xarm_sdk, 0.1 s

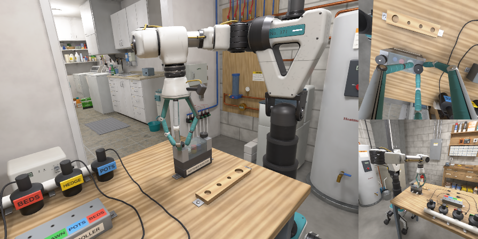R 476 -138 107, 0 0 -100, 94 -33 0, 32, tips 0 -22 199, 19 11 200, -20 11 200. Base. Camera 858 274 365, -65 -70 -30, -71 70 -7
arm.set_servo_cartesian([475.6, -138.2, 107.4, 179.9, -0.3, 70.8])
arm.set_gripper_position(157)
arm.move_thumb(0.0, -22.2, 199.0)
arm.move_index(19.4, 11.4, 199.6)
arm.move_middle(-20.2, 11.1, 199.8)
base.move(0.0, 0.0, 0.0)

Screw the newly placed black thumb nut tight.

arm.set_servo_cartesian([475.6, -139.5, 107.2, 179.9, 0.1, 108.3])
arm.move_index(18.7, 10.7, 199.5)
arm.move_middle(-20.1, 11.0, 199.9)
base.move(0.0, -0.1, 0.0)
